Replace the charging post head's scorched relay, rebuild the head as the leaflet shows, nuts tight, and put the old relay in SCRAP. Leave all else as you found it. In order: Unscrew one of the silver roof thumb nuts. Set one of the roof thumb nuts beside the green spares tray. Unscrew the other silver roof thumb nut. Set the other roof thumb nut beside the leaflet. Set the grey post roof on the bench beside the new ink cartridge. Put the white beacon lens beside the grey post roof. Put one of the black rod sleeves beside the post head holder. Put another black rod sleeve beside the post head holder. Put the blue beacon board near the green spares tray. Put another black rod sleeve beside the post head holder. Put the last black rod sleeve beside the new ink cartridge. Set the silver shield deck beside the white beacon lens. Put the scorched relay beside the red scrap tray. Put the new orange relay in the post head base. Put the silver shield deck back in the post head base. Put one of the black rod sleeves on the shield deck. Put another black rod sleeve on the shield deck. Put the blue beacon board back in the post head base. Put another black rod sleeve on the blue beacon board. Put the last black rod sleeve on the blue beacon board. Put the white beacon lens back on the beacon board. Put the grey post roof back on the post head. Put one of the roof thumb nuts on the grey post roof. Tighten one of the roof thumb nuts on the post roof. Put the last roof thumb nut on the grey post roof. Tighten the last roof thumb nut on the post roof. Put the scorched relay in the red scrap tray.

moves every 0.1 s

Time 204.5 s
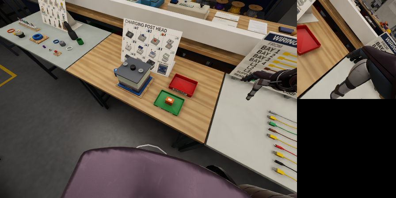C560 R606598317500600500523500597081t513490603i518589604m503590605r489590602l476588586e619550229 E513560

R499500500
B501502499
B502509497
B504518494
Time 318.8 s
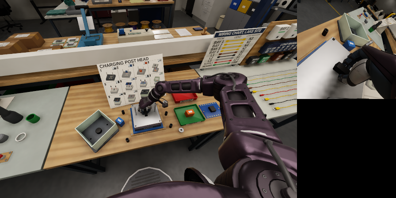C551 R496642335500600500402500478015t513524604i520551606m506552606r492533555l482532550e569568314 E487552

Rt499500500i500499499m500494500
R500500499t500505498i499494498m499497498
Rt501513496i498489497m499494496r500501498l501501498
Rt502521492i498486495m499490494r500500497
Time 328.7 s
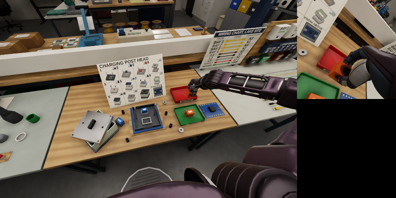C551 R564620357500600500494500600026t513519604i521558605m506558605r492535547l482535543e605552284 E487552

R545520519500504500500
R544521520500503500500
R542523520501503499500
R540525518501503499500t504528490r499501499
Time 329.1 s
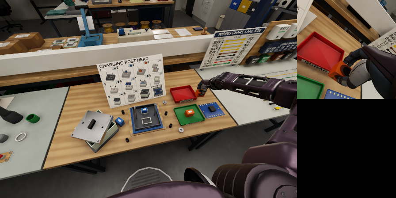C551 R586630367499600500499500600026t513519604i521558605m506558605r492535547l482535543e603554287 E487552

R539529517500503500500
R536531516501504500500
R524534512501503499500
R512535506
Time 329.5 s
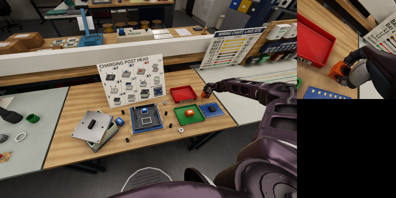C551 R601644373499600500504500600026t513519604i521558605m506558605r491536547l482535543e597563294 E487552

R504529501500501500500
R499520499
R497509499
hold
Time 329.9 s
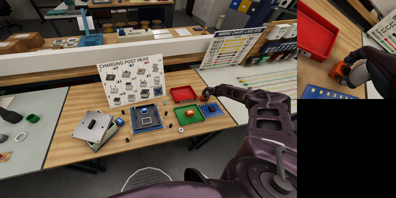C551 R602653374499600500505500600026t513519604i521558605m506558605r491536547l481535543e593572296 E487552

R498501499
R498501499
hold
Rt503522493i498489496m499489496
Rt501508498i499496499m500496499
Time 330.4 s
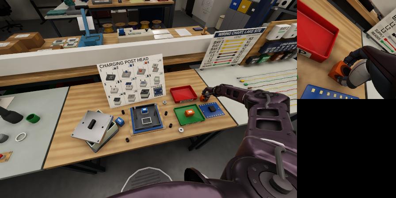C551 R602653374499600500505500600026t513519604i521558605m506558605r491536547l481535543e593572296 E487552

R498502499t500499500i500501500m500501500
Rt500497500i500503500m500503500
Rt500496500i500505500m500505500
R498499499t500489500i500513500m500513500r500499504l500500502
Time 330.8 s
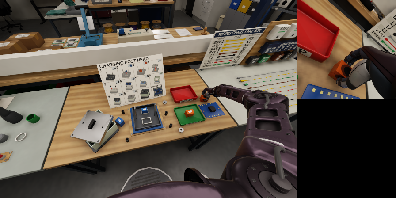C551 R602654374499600500505500600034t513515604i520562605m506562605r491536547l481535543e592573296 E487552

R498494499t500491500i500511500m500510500r500499503l500499503
R498481499t500494500i500507500r500498506l501498505
R497467497t500499500m499501500r500500503
R489460489500497500500r500501503l500500503
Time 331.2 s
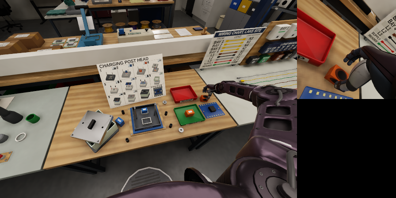C551 R601644373500600500504500600051t513508604i520571605m506570605r491535552l482533548e596567295 E487552

R479461479500493500500r500500502l500500501
R469472470500492500500r500500502l500500501
R461484464500492500500l501500501
R457495461500491500500r500500501
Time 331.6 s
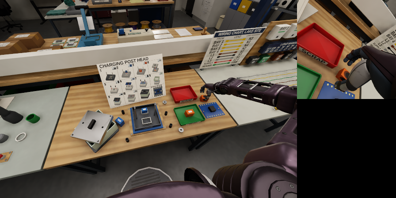C551 R588634361500600501492499600050t513508604i520571605m505570605r491535554l482533549e605556284 E487552

R457503461499491500500l501500501
R458510462499491501500r500499501
R460516464499491501500
R467522470499492500500
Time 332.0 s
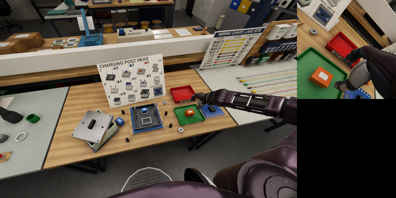C551 R572639346500600500480500598050t513508604i520571605m505570605r491534555l482533550e609558277 E487552

R477523479500494500500
R487516489
hold
hold
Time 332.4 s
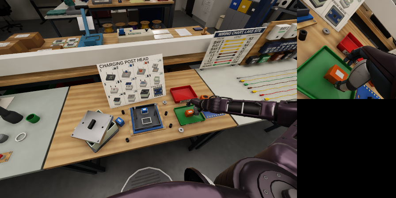C551 R567645342500600501476499597050t513508604i520571605m505570605r491534555l482533550e608560278 E487552

hold
R500507499499501500500t500506500i499495500m500495500
R500515499499502500500
R499517500i500495500m500495500
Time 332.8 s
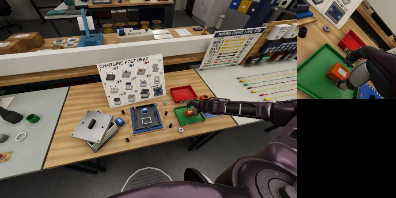C551 R567649342500600500477500597041t513512604i520567605m505566605r491534555l482533550e607561280 E487552

R499513500500501500500t500504500i500495500m500495500
R500508499t500504500i500495500m500495500
R499504499i500495500m500495500
Rt499504500i500495500m500495500
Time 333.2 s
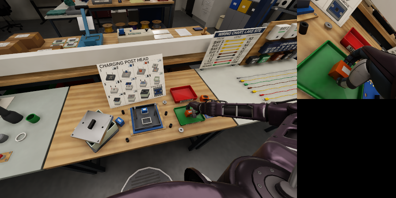C551 R567652342500600500478500598032t513516604i520561605m505561605r491534555l482533550e606563282 E487552

Rt499504500i500495500m500495500
Rt500504500i500495500m501500500
Rt500504499i500498499m500498499
Rt501516496i499493498m500493497r500500498l500500499
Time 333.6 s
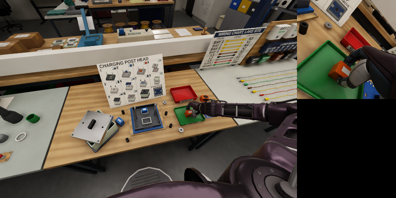C551 R567652342500600500478500598029t513517605i520559605m506559605r491534555l482533550e606563282 E487552

R499498500t503526491i498488496m499487495l500500498
R499490500t503529490i498486496m499486495r500500497
R498479499i498485496m499485495l501500498
R490466497r500500498l501500498
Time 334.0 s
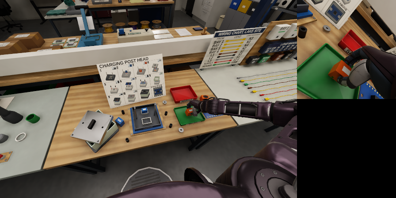C551 R567646341500600500478500598026t513519604i519558605m505558605r491534552l482533548e607562280 E487552

R481458496r500500498
R469460494t503528490r500500498l500500498
R458466492
R452471491r500500498l500500498
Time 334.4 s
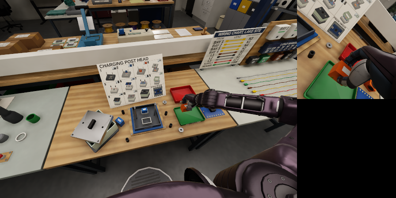C551 R555632339500600500478500598026t513519604i519558605m505558605r491534551l482533546e608558279 E487552

R449474490e487494525
R448479490
R446481490r500501498l500501499
R445485489
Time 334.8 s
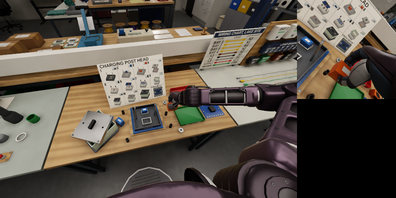C551 R533622335500600500478500598026t513519604i519558605m505558605r492534549l482533544e600557292 E487552

R446487489
R445491488e457498540
R444496488e448490541
R446506489e440488538
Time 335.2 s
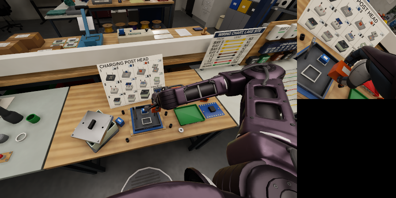C551 R507619329500600500478500598026t513519604i519558605m505558605r492535548l482534544e581556309 E487552

R453519490e441493530
R473535494t501528489r500501499l500501499
R490547497e481528505
R500548498e490530500
